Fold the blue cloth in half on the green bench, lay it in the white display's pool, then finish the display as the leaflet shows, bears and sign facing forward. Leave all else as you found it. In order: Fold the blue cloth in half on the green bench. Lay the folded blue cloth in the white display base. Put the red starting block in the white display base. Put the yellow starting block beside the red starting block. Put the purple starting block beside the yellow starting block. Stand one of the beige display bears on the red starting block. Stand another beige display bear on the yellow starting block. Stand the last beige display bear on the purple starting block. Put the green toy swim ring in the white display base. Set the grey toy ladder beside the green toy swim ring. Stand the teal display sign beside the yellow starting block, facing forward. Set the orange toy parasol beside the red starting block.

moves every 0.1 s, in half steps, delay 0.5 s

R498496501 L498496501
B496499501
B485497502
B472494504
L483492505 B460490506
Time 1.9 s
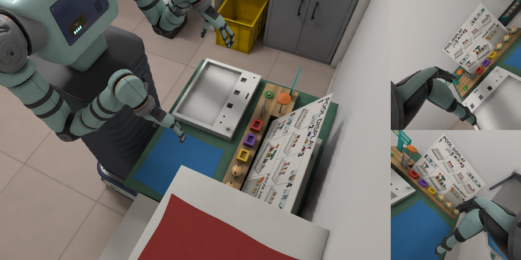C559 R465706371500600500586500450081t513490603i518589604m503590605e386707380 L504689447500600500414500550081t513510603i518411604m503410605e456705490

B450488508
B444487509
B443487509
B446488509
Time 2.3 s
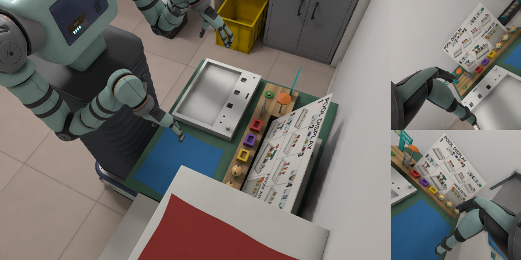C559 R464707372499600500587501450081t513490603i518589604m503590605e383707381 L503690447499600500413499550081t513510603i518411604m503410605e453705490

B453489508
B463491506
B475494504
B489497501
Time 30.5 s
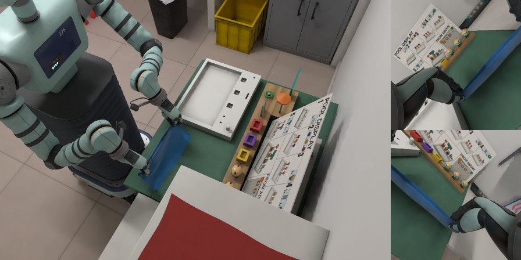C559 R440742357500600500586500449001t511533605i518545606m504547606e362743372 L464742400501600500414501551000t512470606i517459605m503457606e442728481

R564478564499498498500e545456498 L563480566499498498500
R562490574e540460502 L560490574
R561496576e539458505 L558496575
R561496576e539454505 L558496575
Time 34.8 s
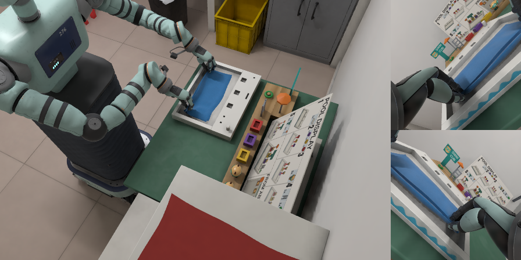C559 R475756428521597489587476456001t511533605i518546606m504548606e401714382 L497756473522597489414524544000t512470606i517459605m503457606e420736542

Rt501488500i500512500m500510500 Lt501509499i500484501m501488500
Rt501487500i500511500m500509500 Lt500511499i500484500m501488500
Rt500492500i500506500m500504500 Lt500507500i500493499m500494500
Ri500502500 Li500498499
Lt500501500
hold
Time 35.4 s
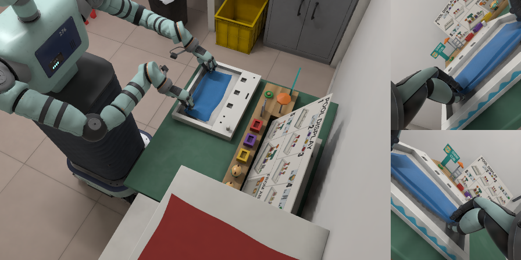C559 R475756428521597490587476456007t512531604i518549605m504552605e401714382 L497756473522597489414524544007t513470605i518452606m503450605e420736542

hold
Lt500502500
hold
R497484499501500502500 L497484499502500504500
R499460498503500507500 L499460498504500509500
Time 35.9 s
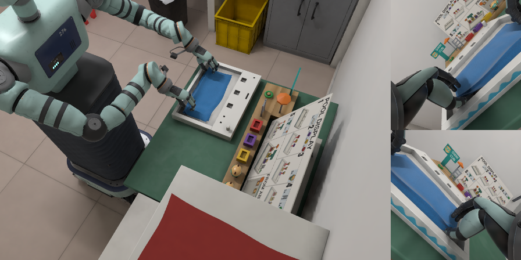C559 R475756428521597490587476456024t512521604i518558605m504558605e401714382 L498756473522597489414524544024t513478605i518442605m503442606e420736542

R494436492506500513500 L500436496507500512500
R483418477510500518500e507474475 L503420492510500518500
R467422458509500516500e496480454 L504426485510500518500t500499500
R446446436505500511500e477498436 L508452477507500512500
R434468422503500507500 L508476473
R432478416502502506500 L508488473502500504500
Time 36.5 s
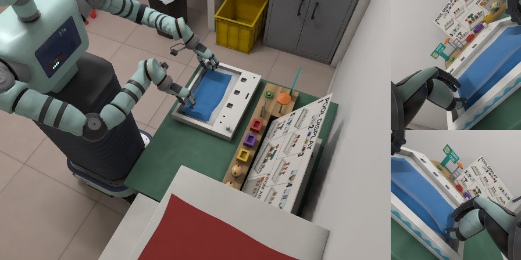C559 R475751428517598491588481456025t512521604i518558605m504558605e402713382 L498751473517598491412519544025t513479604i518442605m503442606e423735542

R430484417 L506494473
R430486417500500504500 L507496475501500502500
R430488417e435494424 L509496475501500502500
R429488415500500504500e429488426 L508496473501500502500
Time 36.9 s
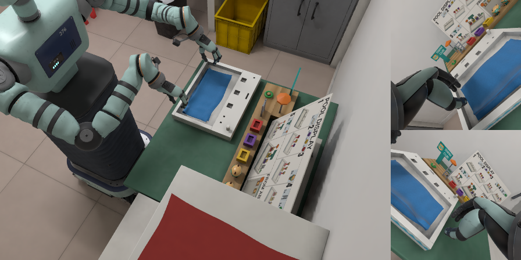C559 R468738420508600496589491455025t512521604i518558605m504558605e400710372 L499739470507600497411508545024t513479604i518442605m503442606e436728538

R431486414 L508496473501500502500
R429486415502502504500 L508496473501500502500
R430488417502502506500 L508496473501500502500
R430488417 L509496475501500502500
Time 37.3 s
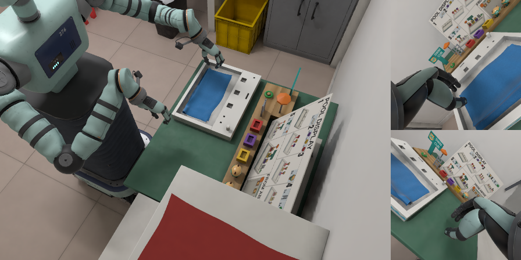C559 R451734399506600498589494455025t512521604i518558605m504558605e387713355 L501738464505600498411505545024t513479604i518442605m503442606e441727532

R430486417500500504500 L508498477503500501500
R430486417500500504500 L507496475503500501500
R434488422e394466476 L507496475501500502500
R441488429e403468487 L508496479
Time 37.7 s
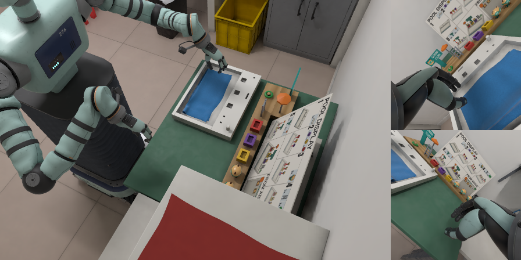C559 R436731380504600499589496455025t512521604i518558605m504558605e369710339 L504738458503600498411503545024t513479604i518442605m503442606e444726526

R456490447501500502500e425470493 L506496484
R471492469 L503498492500500500500
R485494485499502503500 L501498497
hold
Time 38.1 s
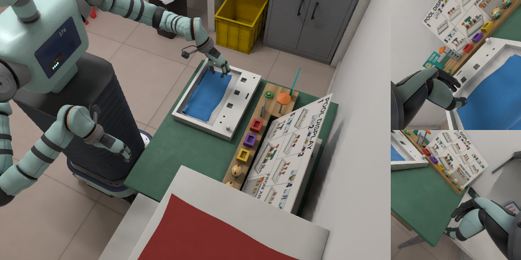C559 R422729362502600500589498455025t512521604i518558605m504558605e346703328 L506738452501600500411501545024t513479604i518442605m503442606e447725521

hold
R498498501
hold
hold
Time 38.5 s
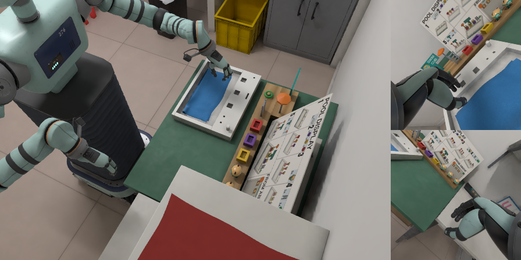C559 R413727352501600500589499455025t512521604i518558605m504558605e328696326 L507738449500600500411500545024t513479604i518442605m503442606e449724517

hold
R500498504 L500498504
hold
hold
hold
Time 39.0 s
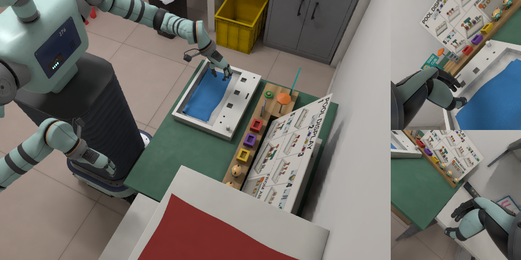C559 R413727351500600500589500454025t512521604i518558605m504558605e328696325 L507738449500600500411500545024t513479604i518442605m503442606e449724517

B503498500
B511492500
B523484501
B534476501
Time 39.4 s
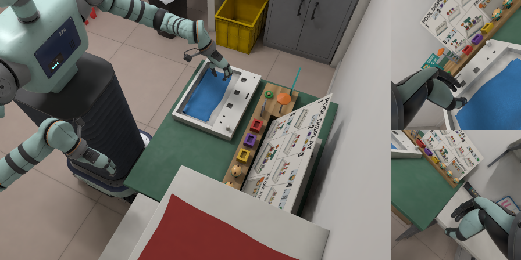C559 R413727352500600500589500454025t512521604i518558605m504558605e328696325 L507738449500600500411500545024t513479604i518442605m503442606e449724517

B542471501
R502504490 B546468502
B547467502
B544469501
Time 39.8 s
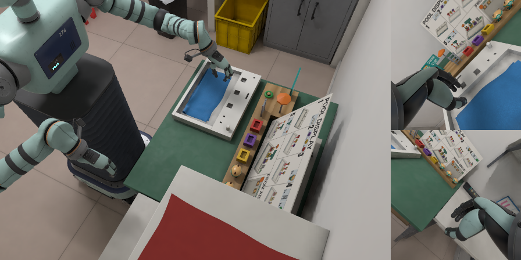C559 R414726349500600499589499454025t512521604i518558605m504558605e329696323 L509738447501600500411501545024t513479604i518442605m503442606e450724514

B537474501
B527481501
B516489500
hold
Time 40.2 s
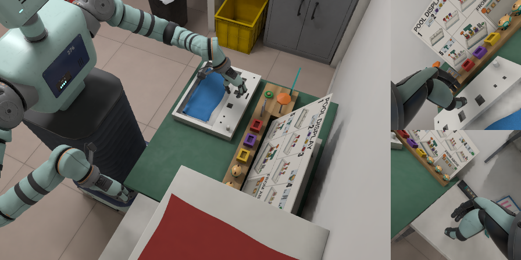C559 R427728327500600500589500455025t512521604i518558605m504558605e340696304 L521739425500600501411500545024t513479604i518442605m503442606e460724496

hold
hold
hold
hold
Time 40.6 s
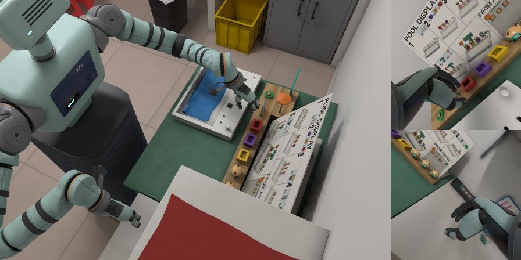C559 R435728311500600500589500455025t512521604i518558605m504558605e349696286 L529739410500600501410500544024t513479604i518442605m503442606e469724479

hold
hold
hold
L515508494t500503500i500498500m500498500
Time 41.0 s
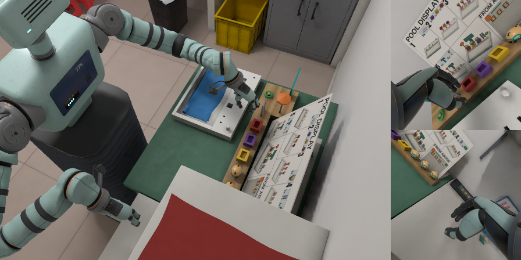C559 R435727313500600500589500455025t512521604i518558605m504558605e350696285 L528738411501600500410501545024t513479604i518442605m503442606e470724478

L531524480500498500500t500508500i500492500m500492500
L537532475t500513500i500488500m500488500
L537532475498498501500
L524524485
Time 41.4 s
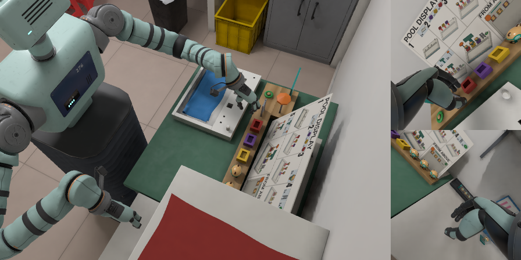C559 R435727312500600500589500455025t512521604i518558605m504558605e350696285 L529738410500600500410500545024t513479604i518442605m503442606e470724477

L508512494
L502504499
hold
hold
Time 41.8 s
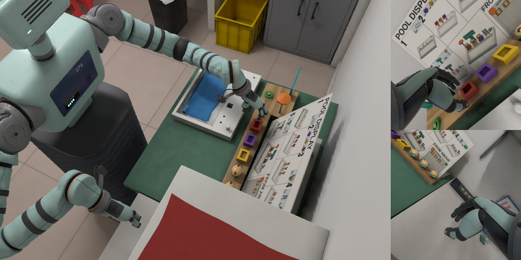C559 R435727312500600500589500455025t512521604i518558605m504558605e350696285 L536744406500600500410499544041t513487604i518434605m503433606e471723473

hold
hold
hold
L497508499
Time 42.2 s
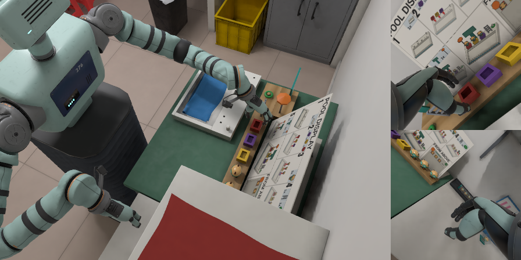C559 R435727312500600500589500455025t512521604i518558605m504558605e350696285 L538747404500600500410500543049t513492604i518430605m503430606e472723470

L498520494
L498526496
L500526500
L498522501
L498514501
L498504501
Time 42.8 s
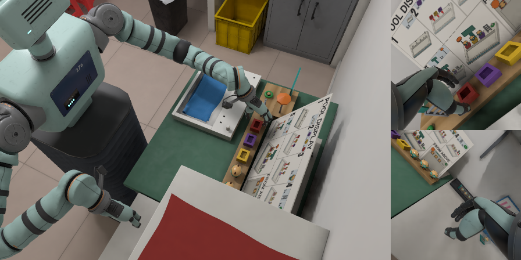C559 R435727312500600500589500455025t512521604i518558605m504558605e350696285 L538749404500600500410500543049t513492604i518430605m503430606e472723470

hold
hold
Lt500494500i500505500m500505500
hold
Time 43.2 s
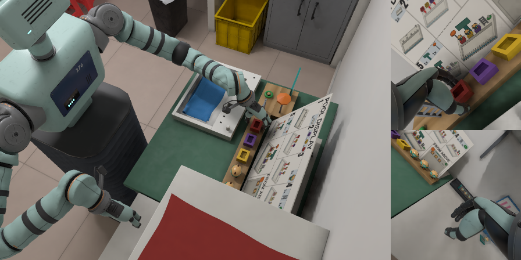C559 R435727312500600500589500455025t512521604i518558605m504558605e350696285 L538755403500600500410500543049t513492604i518430605m503430606e470725469

Li500505500m500505500
Lt500496500i500505500m500506500
Lt500496500i500505500m500506500
Lt500496500i499500500m500501500
Lt500496500i500499500
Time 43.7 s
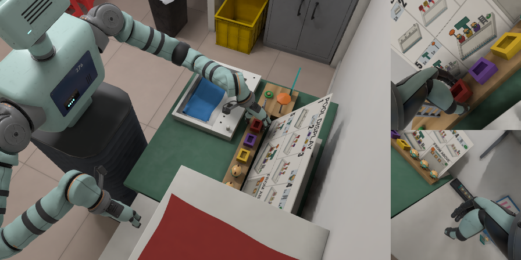C559 R435727312500600500589500455025t512521604i518558605m504558605e350696285 L538755403500600500410500543045t513490604i518432605m503432606e470725469

Lt500496500
Lt500496500
Lt499500500i500502500m500502499
Lt500496499i499505499m500504499
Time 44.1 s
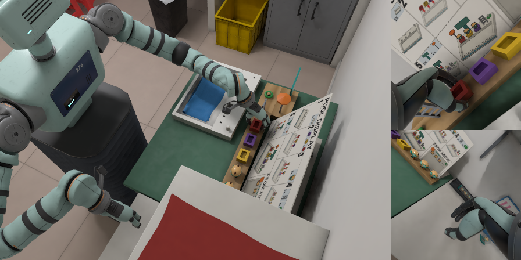C559 R435727312500600500589500455025t512521604i518558605m504558605e350696285 L539755403500600500410500543035t513484604i518436606m503436606e470725469

Lt501491498i499509499m500506499
Lt501487497i499509498m500506498
hold
L497486503t501487497i500509498m501506498
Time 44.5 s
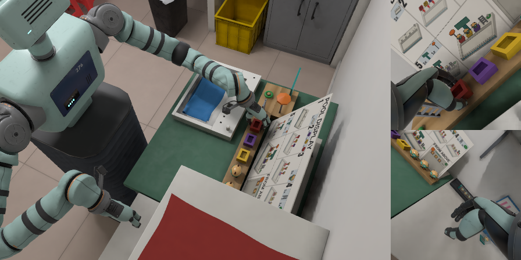C559 R435727312500600500589500455025t512521604i518558605m504558605e350696285 L538755403500600500410500543034t513481605i518435606m503435606e470725469

L497464503m501506499
L484452520i500509499
L463456551
L455468567
L458482564
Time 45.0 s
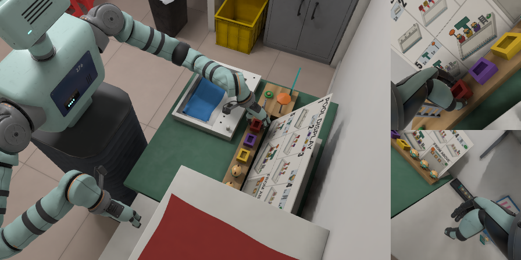C559 R435727312500600500589500455025t512521604i518558605m504558605e350696285 L538755403500600500410500543031t513481604i517437605m503437605e470725469

L462490564500502500500
L463492572
L469492585
L483490597
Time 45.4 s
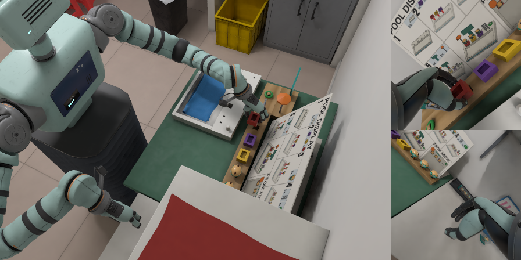C559 R435727312500600500589500455025t512521604i518558605m504558605e350696285 L535747408500600500410500543031t513481604i518437605m504437605e469725475

L497490595501502502500
L509492583
L519494575
L525496574
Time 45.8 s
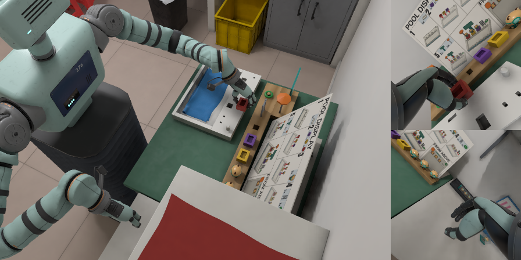C559 R435727312500600500589500455025t512521604i518558605m504558605e350696285 L527745420501600499410501544031t513481604i518437605m504437605e463727489

L525504570e485492522
L520514561e486502513
L514518542
L506518519
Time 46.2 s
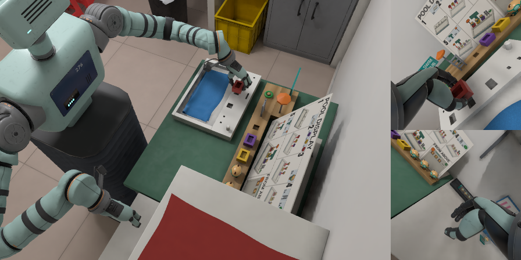C559 R435727312500600500589500455025t512521604i518558605m504558605e350696285 L525743442500600499411501545031t513481604i518437605m504437605e456724504

L500510504
hold
hold
hold
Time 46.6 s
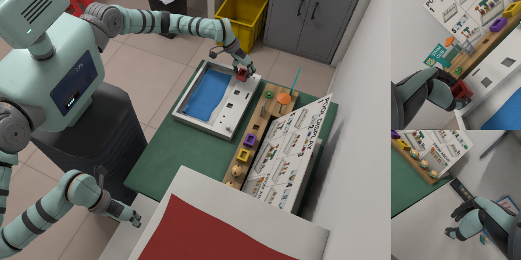C559 R435727312500600500589500455025t512521604i518558605m504558605e350696285 L530745457500600499411500545031t513481604i518437605m504437605e453722510

hold
L498498501500502500500
hold
hold
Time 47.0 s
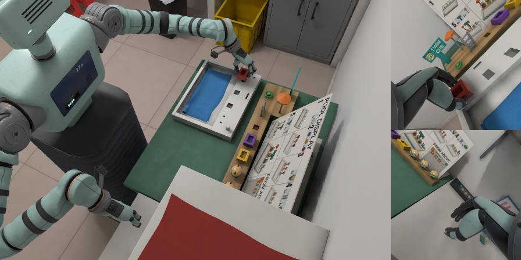C559 R435727312500600500589500455025t512521604i518558605m504558605e350696285 L531748460500600499411500545031t513481604i518437605m504437605e451723511

hold
hold
hold
L497496499
L499496498
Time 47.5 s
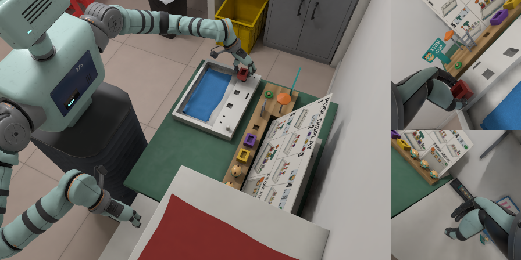C559 R435727312500600500589500455025t512521604i518558605m504558605e350696285 L531748460500600499411500545031t513481604i518437605m504437605e451723511

hold
hold
hold
L502500495501500502500
L505504491500502504500
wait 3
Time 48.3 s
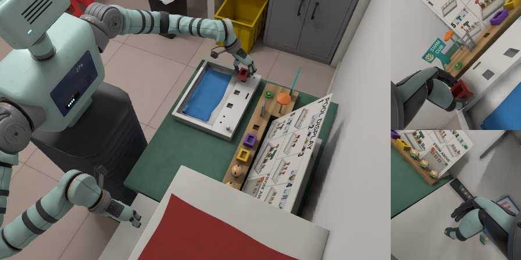C559 R435727312500600500589500455025t512521604i518558605m504558605e350696285 L531748459500600500411500546031t513481604i518437605m504437605e452723510

hold
hold
hold
L498502501
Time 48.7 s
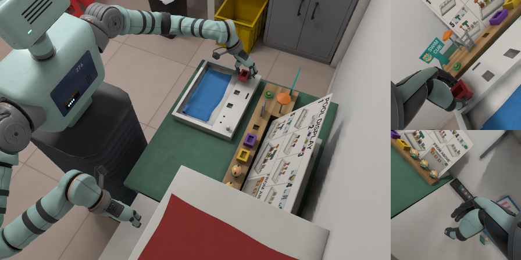C559 R435727312500600500589500455025t512521604i518558605m504558605e350696285 L532749458498600499411498546031t513481604i518437605m504437605e453722509

L498506501
L496510502
L496510502
L498510501
L498508501
hold
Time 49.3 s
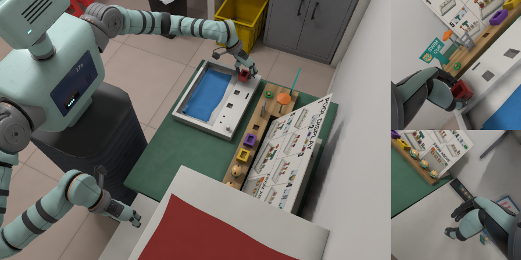C559 R435727312500600500589500455025t512521604i518558605m504558605e350696285 L532749458498600499411498546031t513481604i518437605m504437605e453723509

Li500508498m499505499
hold
hold
hold
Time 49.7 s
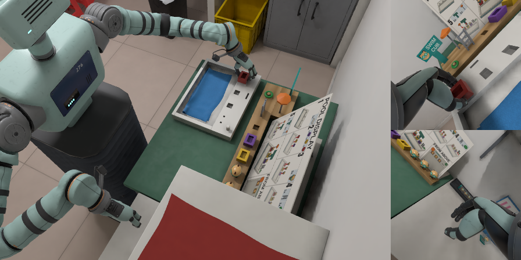C559 R435727312500600500589500455025t512521604i518558605m504558605e350696285 L532752459498600499411498546031t513481604i518437605m504437605e452724509

Lt501493499i500504500m500502500
Lt500501500i500500501m501500500
Li500499500m500499500
Lt500502500i500499500m500498500
L500498500t500502500i500498500m500498500
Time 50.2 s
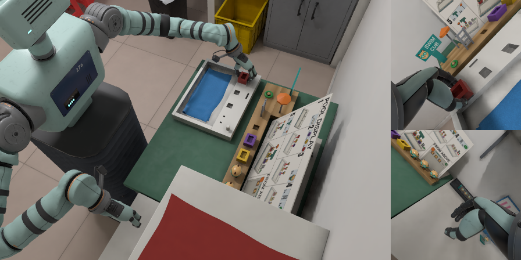C559 R435727312500600500589500455025t512521604i518558605m504558605e350696285 L532753459498600499411498546031t513481604i518437605m503437605e452724509

Lt500503500i500497500m500497500
Lt500508500i500493500m500494500
Lt500508500i500495500
hold
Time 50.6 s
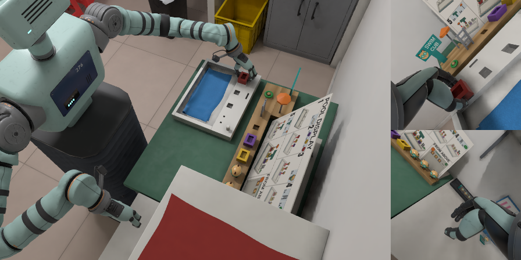C559 R435727312500600500589500455025t512521604i518558605m504558605e350696285 L532753459498600499411499546034t513483604i518436606m503436606e452724509

hold
Lm501500500
hold
L498484501
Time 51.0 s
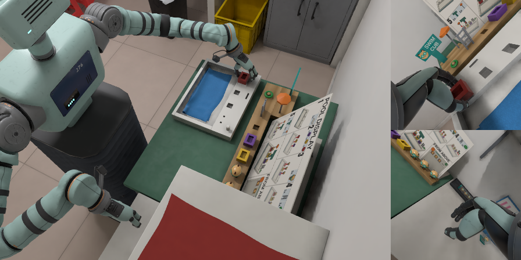C559 R435727312500600500589500455025t512521604i518558605m504558605e350696285 L532753459498600499411498546043t513487604i518431606m503431606e452724509

L496462502
L497436497
L497412493
L496418471e534468492
L492450436e537490469
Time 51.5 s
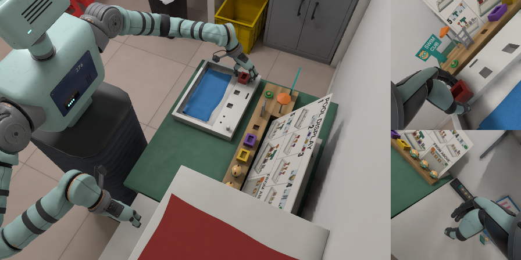C559 R435727312500600500589500455025t512521604i518558605m504558605e350696285 L532753459498600499411498546050t513492604i518430606m503429606e452724509

L487482410500498500500
L487500399
L489504398499500498500
L487506399499500498500
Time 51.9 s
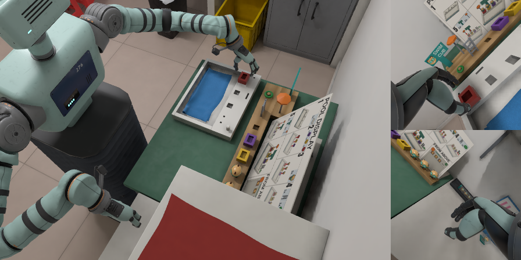C559 R435727312500600500589500455025t512521604i518558605m504558605e350696285 L532743458498600499411499546050t513492604i518429606m504429606e456718511

L485506398e525518422
L486506397499498498500e520518415
L486506397
L486508397
